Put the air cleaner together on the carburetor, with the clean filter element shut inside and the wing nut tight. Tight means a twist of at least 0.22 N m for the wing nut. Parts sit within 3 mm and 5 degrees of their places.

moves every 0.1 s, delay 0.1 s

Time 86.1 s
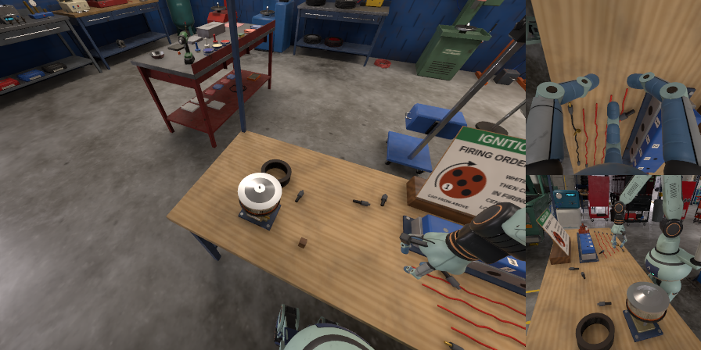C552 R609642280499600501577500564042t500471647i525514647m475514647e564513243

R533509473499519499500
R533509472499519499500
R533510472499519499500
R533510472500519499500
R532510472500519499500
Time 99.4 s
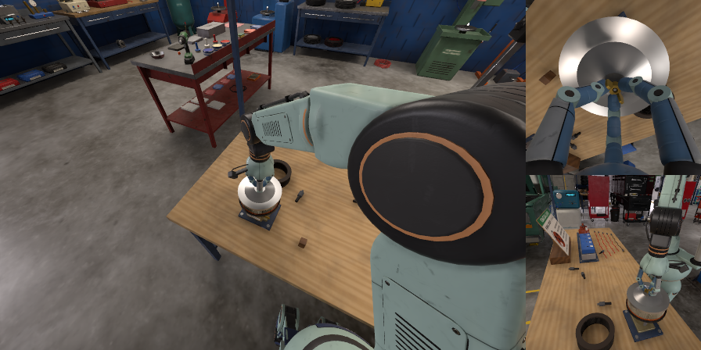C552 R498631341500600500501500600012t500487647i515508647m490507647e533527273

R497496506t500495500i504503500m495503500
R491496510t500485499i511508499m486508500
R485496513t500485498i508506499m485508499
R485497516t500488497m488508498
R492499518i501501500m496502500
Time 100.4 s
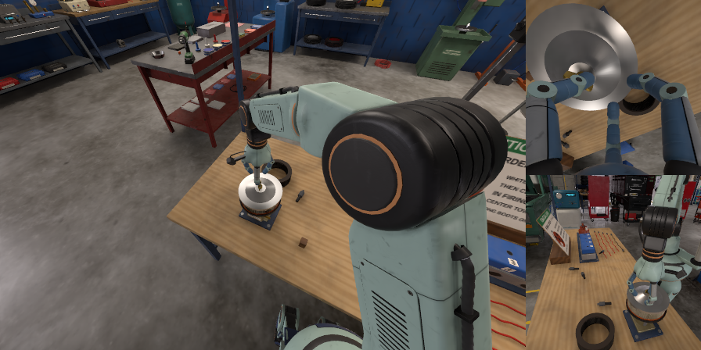C552 R497629353500600500502500600044t500467645i525514647m475514647e531533280

R517500487t500507500
R507501483t500502501
R498501481t500499502
R490501484t500496502
R485501489t500494503
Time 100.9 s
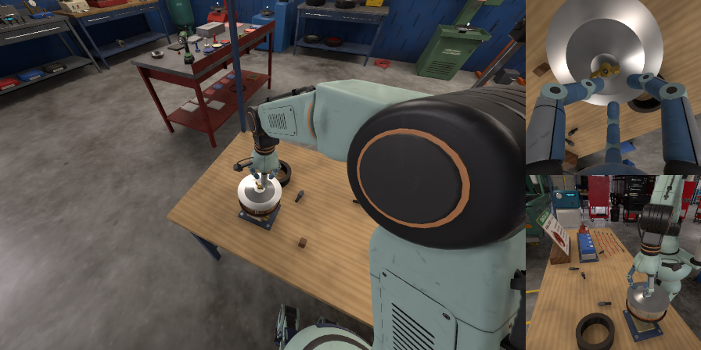C552 R501629346500600501501499600036t500478645i524514647m476514646e534529275

R482500498t500493502
R481500506t500494502
R485500513t500496501
R492500517
R502500518
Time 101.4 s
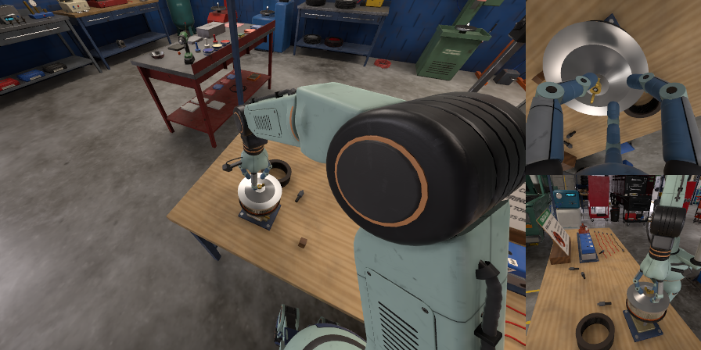C552 R493629348501600500501500600043t500468648i524514647m476514646e530531276

R510500517t500504499
R516501510t500506498
R520501503t500507498
R519500494t500505499
R515500487t500503499
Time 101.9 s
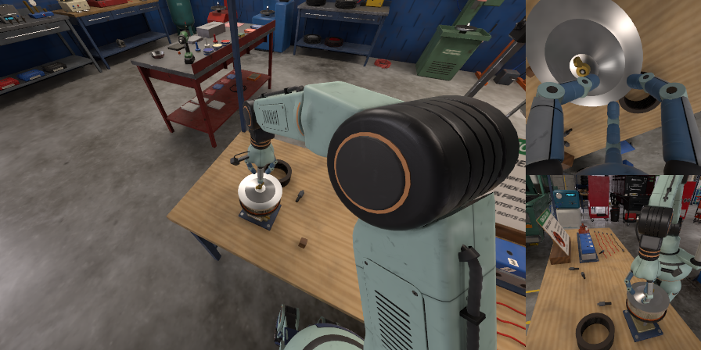C552 R499630352500600500502500600039t500473646i524514647m476514646e531533279

R507500483
R499501481t500497501
R490501484t500495502
R484501489t500494502
R481500498t500494502
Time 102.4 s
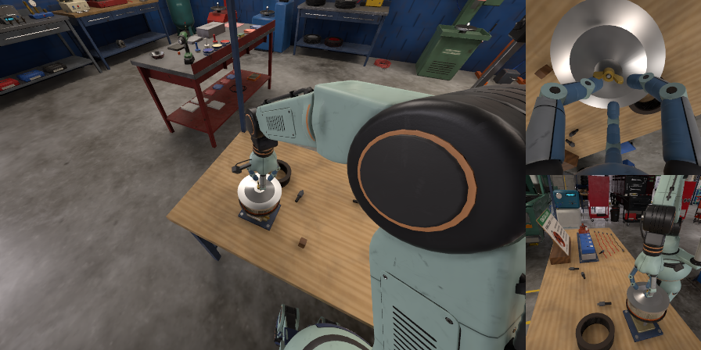C552 R499630344500600500501500600038t500476646i524514647m476514646e533528274

R482500506t500495501
R486500513
R493500518
R502500518
R510500516t500504499
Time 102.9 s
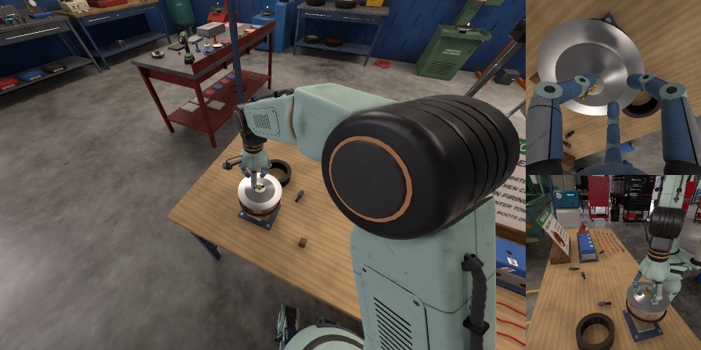C552 R493630349501600500501500600044t500467648i524514647m476514646e529532278

R515500510t500506499
R520500503t500507498
R520500495
R516500487t500503499
R507501482
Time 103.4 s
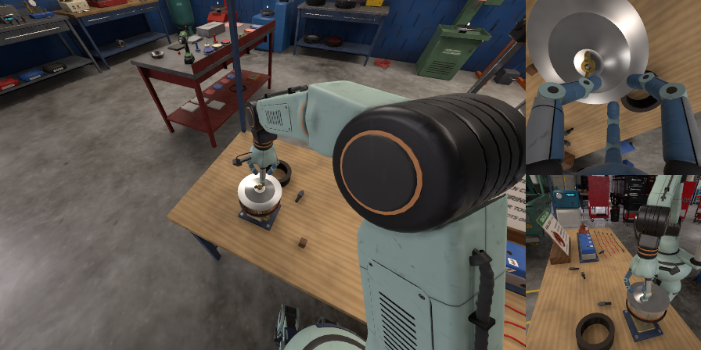C552 R501630351500600500501500600038t500475645i524514647m476514646e532532278

R498501481t500498501
R490501485t500495502
R485501490
R482500498t500494502
R482500505t500495502
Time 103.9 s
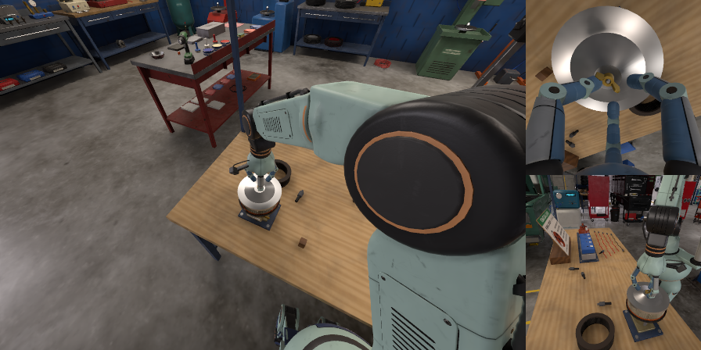C552 R497630344500600500501500600040t500473646i524514647m476514646e531529274

R486500513t500496501
R492500518t500499500
R502500518
R510500516t500504499
R516500510t500506499
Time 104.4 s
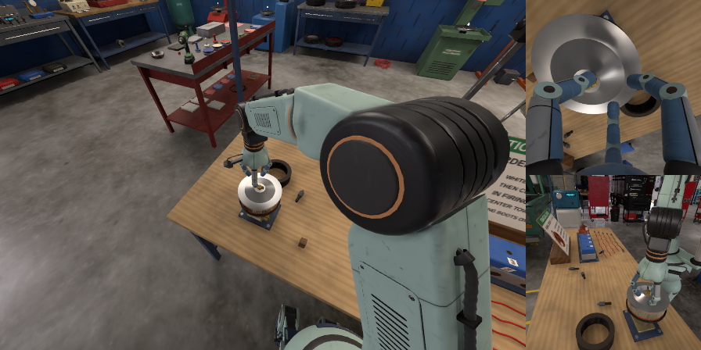C552 R494630351500600500501500600044t500466648i524514647m476514646e529533279

R520500503t500508498
R520500495
R515501488
R507501482
R498500481t500497501
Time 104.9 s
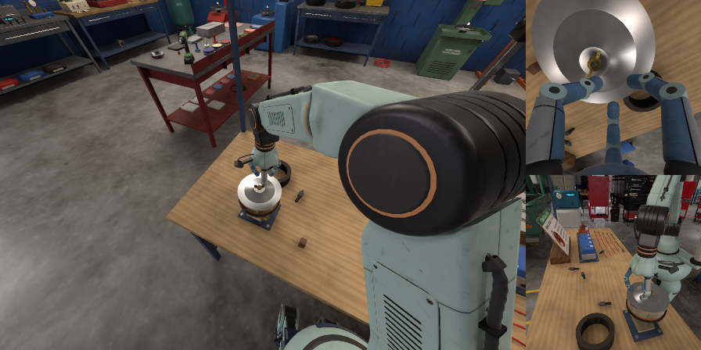C552 R502630349500600500501500600037t500476645i524514647m476514646e533531277

R490500484
R486501489t500495502
R489500494t500494502
R495500498t500494502
Rt500495501
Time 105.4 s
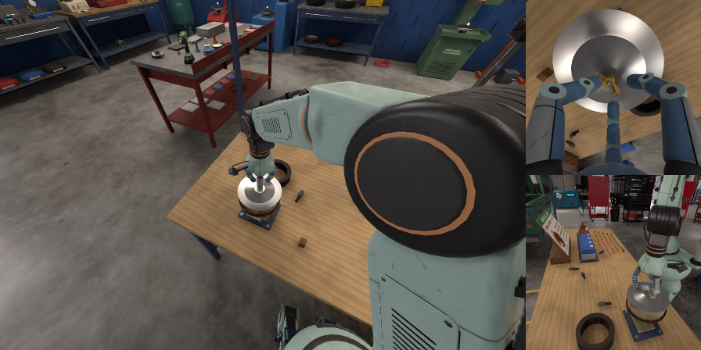C552 R498630343501600500501500600039t500473647i524514647m476514646e532528274

R498500500t500496501
R499500500500501500500t500504500i496498500m504498500
R502502498500504500500t500505500
R506504496500506500500t500506500i496497500m504498500
R505503497500509500500t500505500i496497500m504498500
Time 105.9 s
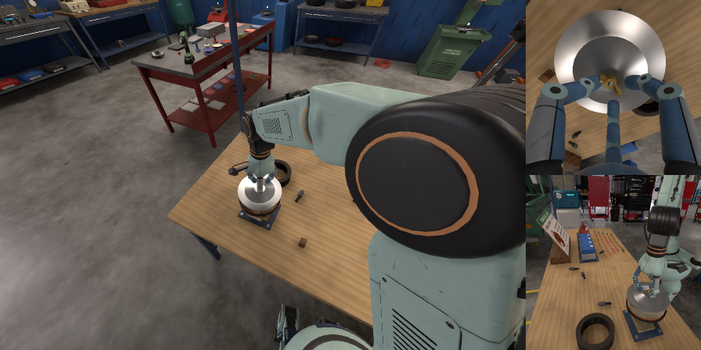C552 R499631343501600500504500600033t500475647i521512647m479512646e532528274

R503501499500511500500t500503499i497498499m503498499
R501501500500513500500t500509496i489494495m511494495
R500500499500515500500t500503499i496498499m503498499
R500500498500518500500t500506498i492496497m507496498
R501500498500519501500
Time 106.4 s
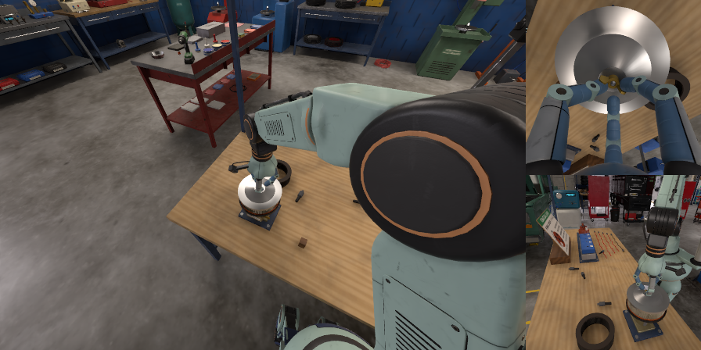C552 R500631342501600500528499596019t500483645i517509646m486508644e533527273

R501500498500518501500t500500501i496499498m499500500
R501500499500519500500t500498501i498500499m496502502
R500500499500519500500
R500500498500519500500
R499500498500520500500i497500499m498501500
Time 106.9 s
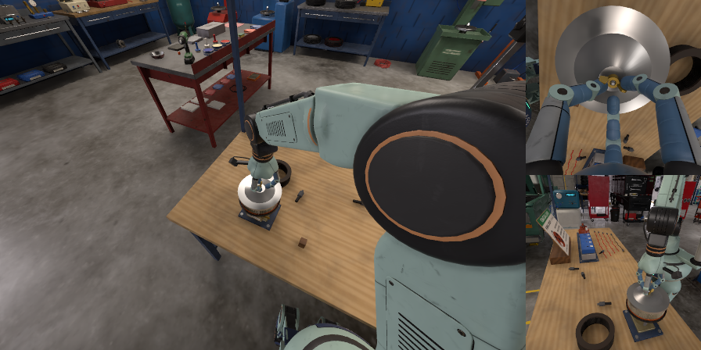C552 R500631341500600501559500580020t500483645i519509646m485508645e533527272

R499500499500520500500t500498501i497501500m498501501
R499500499500519500500m498501501
R499500499500519500500m499501500
R499500499499520500500
R498500499499520500500i497501499m499501500
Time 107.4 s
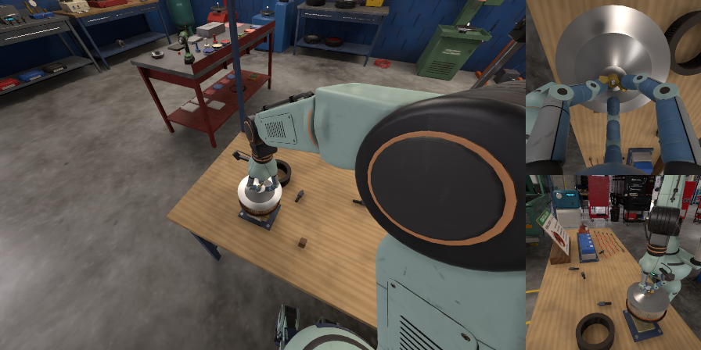C552 R500631340500600500584499554023t500483646i520508647m483510646e533527272

R498501500500519500500t500498500
R498501500500519500500
R498500500500520500500i495501499
R498500500500520500500t500501500i492499498m503498499
R498500501500520501500t500503499i489498496m506496497
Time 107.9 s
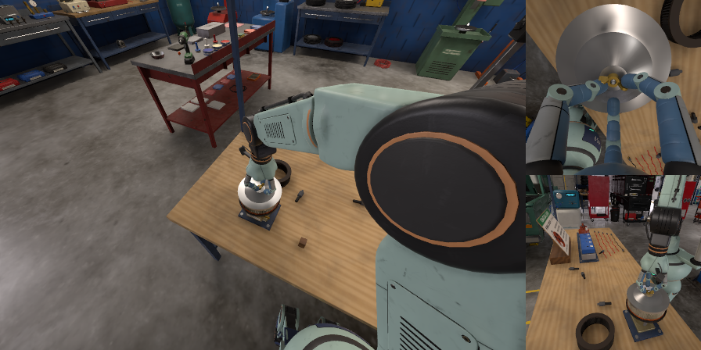C552 R499631339501600500599499517024t500483645i522508646m483510646e533526271

R498500501500520501500m506496497
R498500501500520500500m503498498
R498500502500520500500t500501499i490499497m500500501
R498500502500520500500t500499500i491500498m498501501
R499500502500520500500
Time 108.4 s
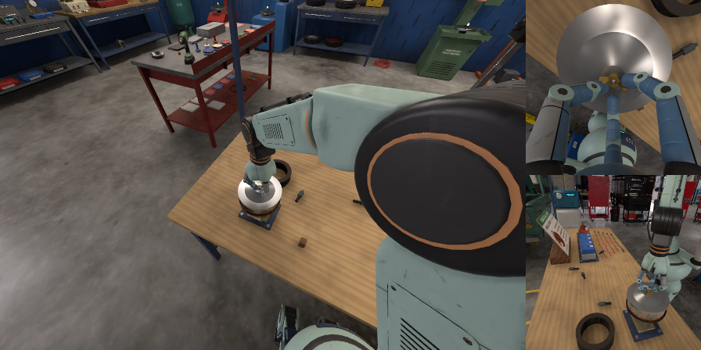C551 R498631339501600500598500481020t500484644i522508646m487507644e533526271

R499500503500520500500i491500498
R499500503500519501500m499501501
R500500503500512501500m499501500
hold
R501500504500502500500
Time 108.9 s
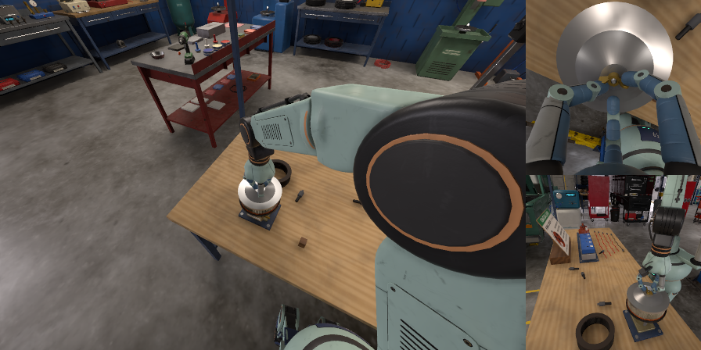C551 R497631338500600500591500458022t500484645i524506647m486508644e533526271

Ri488501497m501500500
Rt500501500i487500497m502499500
R501500504500500501500
R502500504500493501500t500494501i493503498m495502501
R503499504500486500500t500481502i506507499m484509502
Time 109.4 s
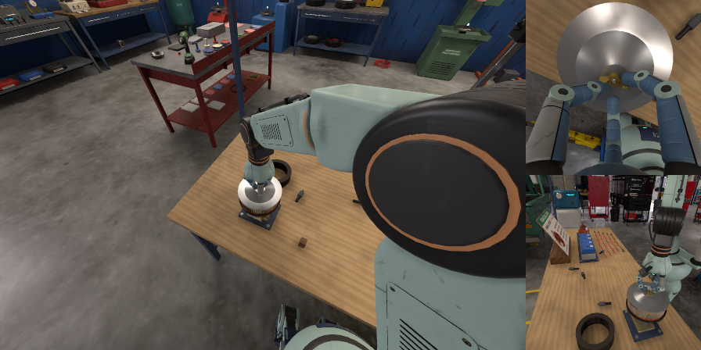C551 R497631338500600500591500460021t500485645i524507647m487508644e533526271

R503497504500483500500t500476502i514512500m477513502
R501494504500484500500t500475502i516513500m481511501
R500489503500488500500t500478500i510509500
R500484500500493500500t500491500
R501476497500496500500t500499500
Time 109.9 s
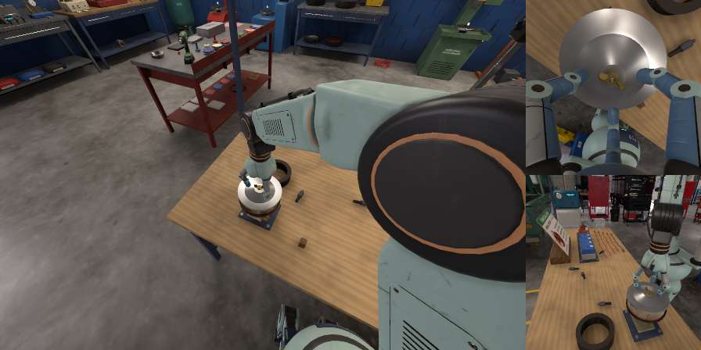C552 R498627339501600500599499485072t500453646i537521646m463521646e534525269

R502469493500497500500t500503500
R504464487500497500500t500503500
R507464480500497500500
R509466474500496500500
R510470471
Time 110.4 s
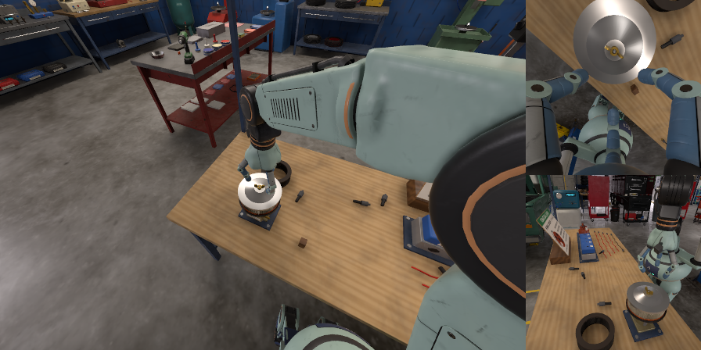C552 R501610332500600501600500491071t500457646i538522646m463521646e538520261

R509478475499498500500
R506485482
R503493490
R501498497
hold
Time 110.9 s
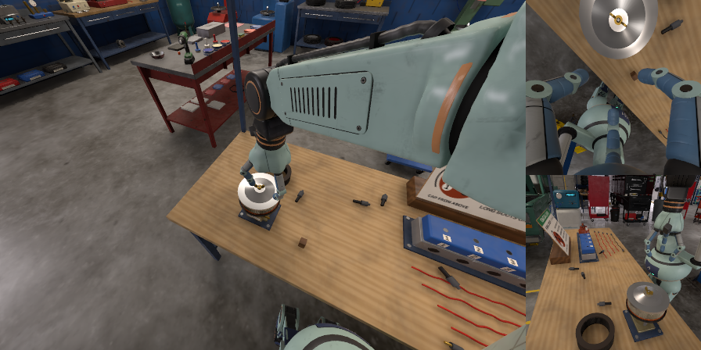C552 R504601322500600501600500493070t500457646i538522646m463521646e544514249

hold
R500500500
hold
hold
hold
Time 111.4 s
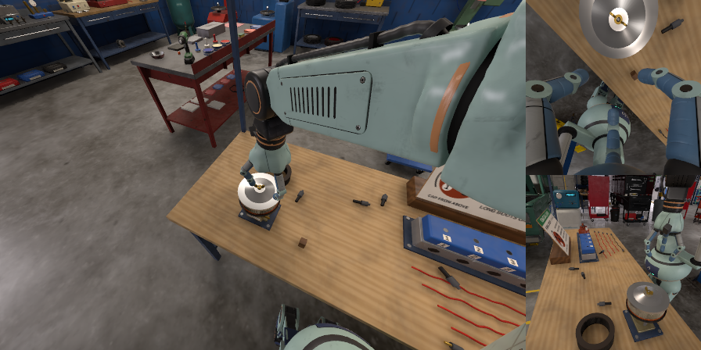C552 R504601322500600500600500493070t500457646i538522646m463521646e544514249

hold
hold
hold
hold
hold
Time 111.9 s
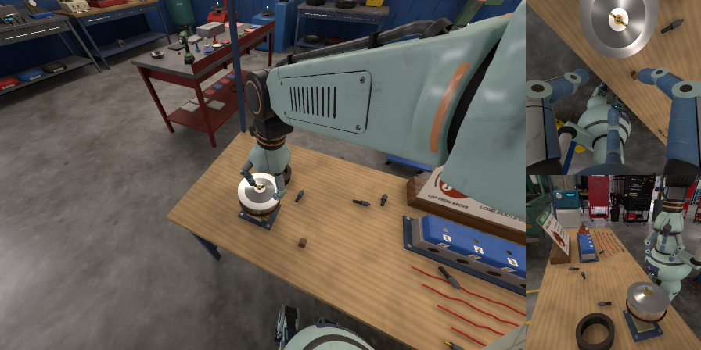C552 R504601322500600500600500493070t500457646i538522646m463521646e544514249

done
